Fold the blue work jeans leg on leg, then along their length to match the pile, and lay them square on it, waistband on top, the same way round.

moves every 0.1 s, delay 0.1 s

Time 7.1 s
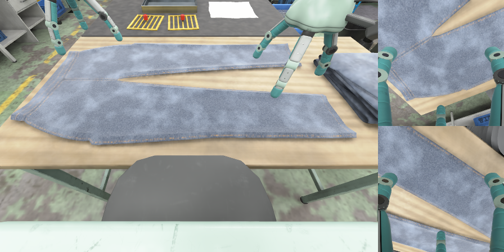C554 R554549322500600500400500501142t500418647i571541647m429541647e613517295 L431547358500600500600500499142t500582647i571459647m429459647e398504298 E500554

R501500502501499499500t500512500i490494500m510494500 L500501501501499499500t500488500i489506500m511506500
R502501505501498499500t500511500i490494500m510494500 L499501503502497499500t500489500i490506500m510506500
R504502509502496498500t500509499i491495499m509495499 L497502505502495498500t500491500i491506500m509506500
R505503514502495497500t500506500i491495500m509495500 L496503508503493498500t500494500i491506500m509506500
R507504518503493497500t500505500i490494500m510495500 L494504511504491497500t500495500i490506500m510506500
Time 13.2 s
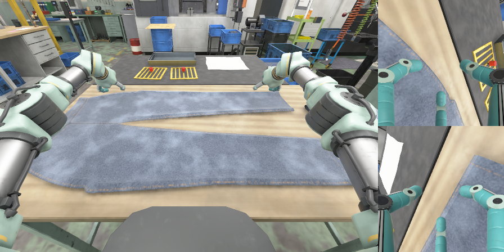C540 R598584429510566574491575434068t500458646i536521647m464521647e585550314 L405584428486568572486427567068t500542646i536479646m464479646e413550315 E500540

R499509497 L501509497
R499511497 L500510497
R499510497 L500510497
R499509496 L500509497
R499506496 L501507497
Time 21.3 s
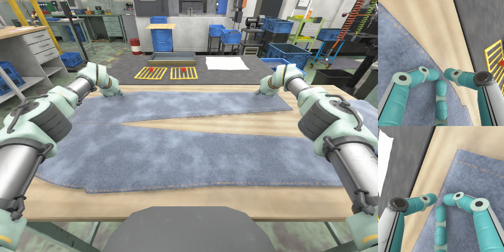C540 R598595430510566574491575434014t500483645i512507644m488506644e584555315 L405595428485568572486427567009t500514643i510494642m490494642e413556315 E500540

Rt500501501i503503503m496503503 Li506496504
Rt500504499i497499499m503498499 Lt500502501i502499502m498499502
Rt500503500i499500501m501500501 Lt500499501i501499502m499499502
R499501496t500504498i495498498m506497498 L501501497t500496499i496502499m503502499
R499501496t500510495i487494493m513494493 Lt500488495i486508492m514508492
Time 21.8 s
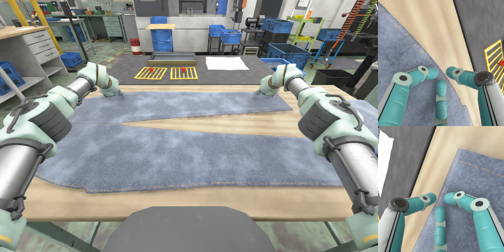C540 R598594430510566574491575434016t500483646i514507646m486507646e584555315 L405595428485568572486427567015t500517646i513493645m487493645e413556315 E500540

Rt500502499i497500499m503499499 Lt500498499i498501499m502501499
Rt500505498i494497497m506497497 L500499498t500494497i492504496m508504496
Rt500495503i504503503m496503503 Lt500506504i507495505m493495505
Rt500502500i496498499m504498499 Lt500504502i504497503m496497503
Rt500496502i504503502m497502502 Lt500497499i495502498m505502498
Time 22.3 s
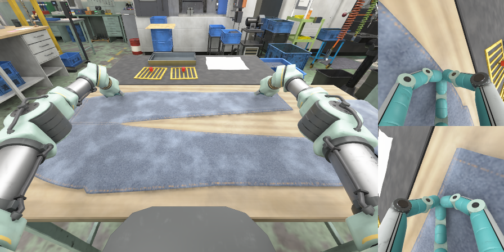C540 R598595430510566574491575434004t500488644i508504643m492504643e584556315 L405595428485568572486427567005t500513645i508496644m491495644e413556315 E500540

Rt500505498i494497497m507497497 L501500497t500499500i499500500m500500501
Rt500498502i505503503m495504503 L501500497t500493497i492504496m507504496
R499499496t500503499i497499499m503499499 Lt500500502i501499503m499499503
Rt500499502i503502503m498502503 Lt500499502
Rt500502502i500501503m500500503 L500499497i500499503m500499503
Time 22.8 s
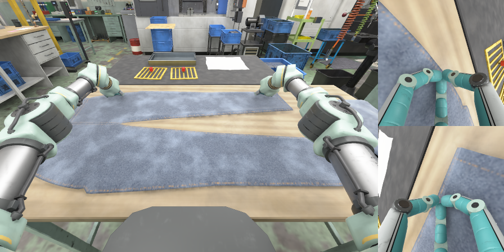C540 R598595430510566574491575434003t500489645i508504644m493504644e583556315 L405595428485568572486427567001t500511645i507497645m493496645e413556315 E500540

Ri500501503m500500503 Lt500497501i498501501m502501501
R499500496t500504500i498499501m502499501 Lt500496501i497501501m503501501
Rt500506500i497499501m504498500 Lt500495500i496502500m504502500
R499501496t500506500i496498501m505498500 Lt500493499i495502500m505502500
Rt500506499i495498500m505497499 L501501497t500492498i494503499m506503499
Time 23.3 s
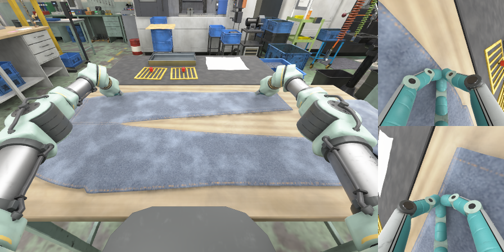C540 R598595430510566574491575434000t500491648i507503647m494503647e583556316 L405595429485568572486427567000t500509648i506497648m493497648e413556315 E500540

Rt500508498i494497499m506497499 Lt500491499m506503499
Rt500510495i490495494m510494494 Lt500487493i486508491m514507491
Rt500520488i478488484m522488484 L500502498t500477486i474514481m526514481
Rt500529480i468482472m532482471 Lt500469478i465520468m535520468
Rt500530480i467482470m534481469 Lt500469479i465520468
hold
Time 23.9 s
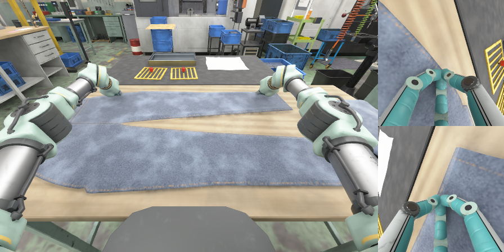C540 R598595430509566574491575435000t500493648i505502648m495502648e583556316 L405595428485568572486427567000t500507649i505498648m495498648e413556315 E500540

Rt500529480
R500501496 L501501498
hold
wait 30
R500501496499500500500 L501501497
R500501494 L501501496499500500500
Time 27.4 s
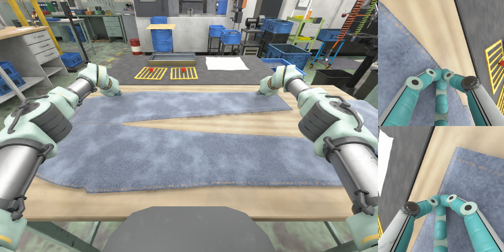C540 R598595430509566575491575435000t500493648i505502648m495502648e584556316 L405595428485568572486427567000t500507649i505498648m495498648e413556315 E500540

R499501491497500500500 L501501493497500500500
R500501488496500500500 L501501490496500499500
R500501486494500500500 L501501487495500499500
R500501484493500500500 L501501485494500498500
R499501483493500501500 L501501485493500498500
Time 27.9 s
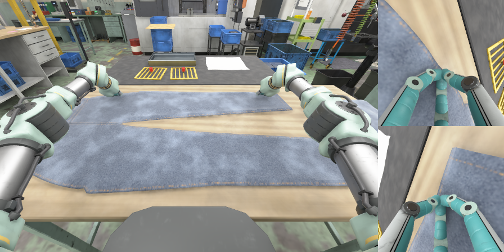C540 R598595427509569572491572431000t500493648i505502647m495502648e588555314 L405595426486571569486429569000t500507649i505498648m495498648e410555314 E500540

R499501483493500501500 L501501484493500498500
R500501483493500501500 L501501484493500499500t500469479
R500501483492500501500 L501501484493500499500
R500501483492500501500 L501501484492500498500
R500501483492500501500 L500502485493500498500
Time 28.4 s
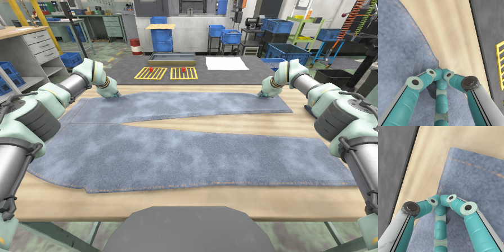C540 R598595421508576565490565425000t500493648i505502647m495502648e592552312 L405595421487577563485436575000t500507649i505498648m495498648e407553313 E500540

R499502484493500501500 L500502486493500498500
R499502486494500501500 L500502487494500499500
R500502489495500500500 L500502489495500499500
R500502492496500500500 L500502492
R500502494 L500502494
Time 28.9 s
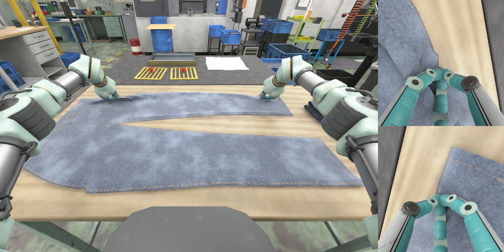C540 R597595417507581559490559420000t500493648i505502647m495502648e593550311 L405595416489582556484442580000t500507649i505499648m495498648e406551312 E500540

hold
hold
hold
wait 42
R500502496
R500502495498500500500 L500501498
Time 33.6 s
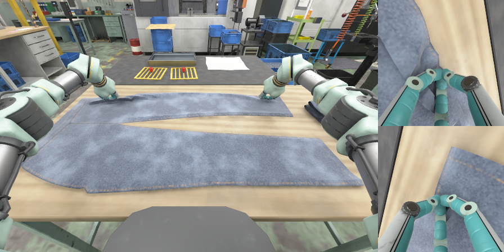C540 R597595416507582557490558419000t500493648i505502647m495502648e593550311 L405595415489582556484443581000t500507649i505498648m495498648e405551312 E500540

R500502493497500500500 L500499498
R500502491496500500500 L500497498499499500500
R500502489495500500500 L500494497
R500502486494500501500 L500491497499500500500t500470480i466519469m534519469
R500502483493500501500 L500488498t500483488i478512481m522512481
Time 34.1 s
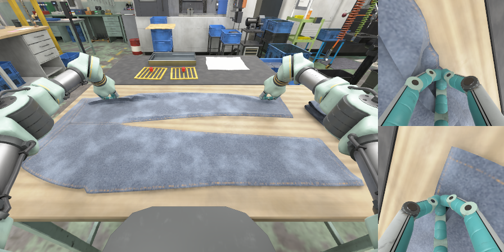C540 R597595413507584553490554416000t500493648i505502647m495502648e594549311 L405594415489583555483444581000t500506649i505498648m495498648e406550312 E500540

R499502481491500501500 L500486498t500507497i503498495m496497496
R499502480490500501500 L501486498t500525499i521487499m480488500
R498502480490500501500 L500486498t500527501i520488500m477486500
R498502479490500501500 L500487498t500520500i521488501m480488501
R499502479490500501500 L500488498
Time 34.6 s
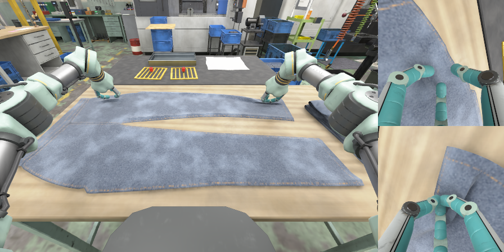C540 R596595406505590543489543411000t500493648i505502647m495502648e595546310 L405589415489583555483444581043t500532648i524487647m475486647e407547312 E500540

R499502479490500501500 L499488498
R499502480490500501500 L498489498500499500500
R499502480490500501500 L497489497
R499502480490501501500 L496490497500499500500
R499502480490500501500 L494490497500499500500
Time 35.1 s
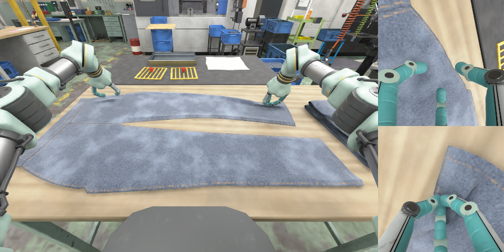C540 R595595399504595531488531406000t500493648i505502647m495502648e595544310 L404585415489583555483444581052t500534646i530483646m471483647e408544312 E500540

R499503479490500501500 L492491497
R498503479490500501500 L491491496499499500500
R498503479490500501500 L490491496499499500500
R499502480490500501500 L489491496
R499502480490500501500 L489492495500499500500
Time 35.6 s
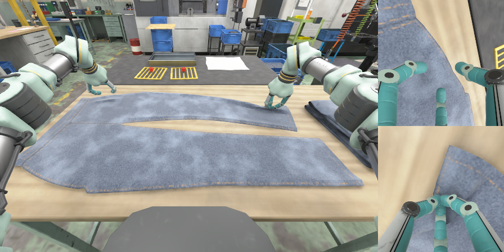C540 R595595392502598518488519403000t500493648i505502647m495502648e595542310 L399582415488584554482445582052t500534646i530483646m471483647e409542313 E500540

R499503481491500501500 L489494495500499500500
R499503483492500501500 L489495495
R499503485493500501500 L491495496500499500500
R500503488494500501500 L494496496
R500503490 L496497497
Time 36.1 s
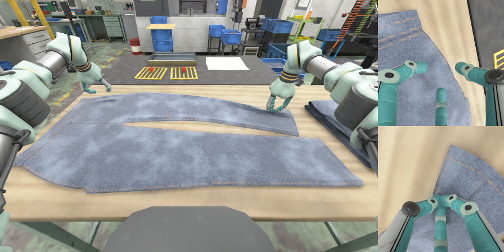C540 R594595386501600508488508401000t500493648i505502647m495502648e594541310 L395580414487584553480445581052t500534646i530483646m471483647e409541313 E500540

R500503492497500500500 L498497497
hold
L501498497
hold
hold
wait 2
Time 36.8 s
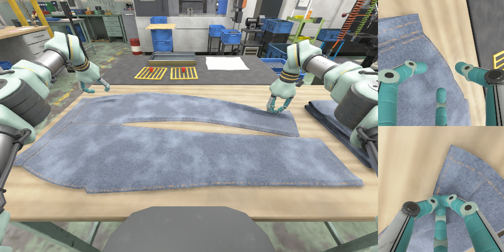C540 R594595384500600506487506401000t500493648i505502647m495502648e594540310 L394580414487584553480445581052t500534646i530483646m471483647e409541313 E500540

R501500497
R501496497499501500500
R501491497
R501486497500502500500t500528481i468482471m533482470
R500483498501504500500t500513490i482490484m519489483
R500483499500505500500t500481500i512508498m487507498
R499486501500506500500t500459500i529518500m470518500
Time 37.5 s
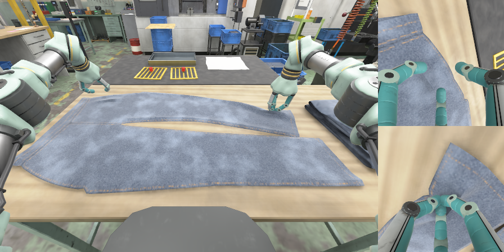C540 R594591384500600505484505401000t500492647i506502647m495502647e592538310 L394580414487584553480445581052t500534646i530483646m471483647e409541312 E500540

R499490502500505500500t500465500i534521501m465521500
R499494501500504499500t500475499i528516501m472517501
hold
hold
hold
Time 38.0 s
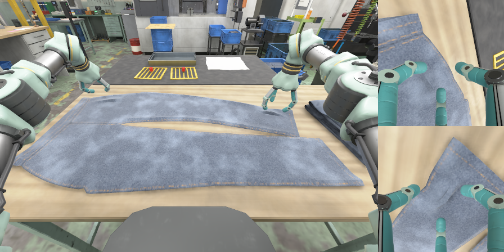C540 R594588386501600505479505402078t500452647i541523647m460523647e586537312 L394580414487584553480445581052t500534646i530483646m471483647e409541312 E500540

hold
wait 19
R500501497
R500503497500501500500
R500506497500502500500
R500508497500503501500
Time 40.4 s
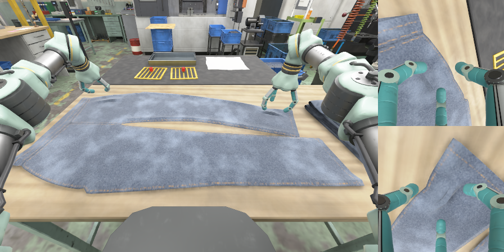C540 R594589386502600505478505403080t500452647i542524647m459524647e586538313 L394580414487584553480445581052t500534646i530483646m471483647e409541312 E500540

R500510497500504501500
R500511498500504500500
R500512498500504500500
R500511498500504500500
R500509497
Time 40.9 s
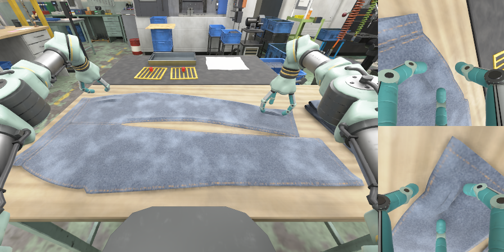C540 R594593387501600504473505404080t500452647i542524647m459524647e585541314 L394580414487584553480445581052t500534646i530483646m471483647e409541312 E500540

R500506497500502500500
hold
R500503497500501500500i500501500
hold
hold
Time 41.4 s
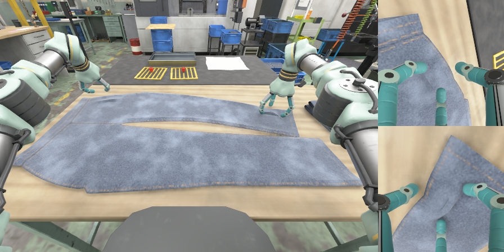C540 R595595387501600504470504405080t500452647i542523646m459525647e584542314 L394580414487584553480445581052t500534646i530483646m471483647e409541313 E500540

R499502497
Rm499499500
Rt500503499i497499500m503497499
Rt500510498i487493498m512492498
R499502496t500503500i495498500m504497500
Rt500499501i500501501m499500501
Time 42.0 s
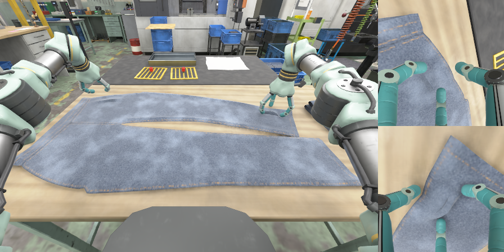C540 R594595387501600504470504405067t500458646i535520645m464520646e584542314 L394580414487584553480445581052t500534646i530483646m471483647e409541313 E500540

Rt500496501m496503502
Ri505504501m496503501
Rm496503501
R500502497t500501500i501501501m500501501
Rt500505499i494497500m506497499
Rt500502500i499500500m501500500
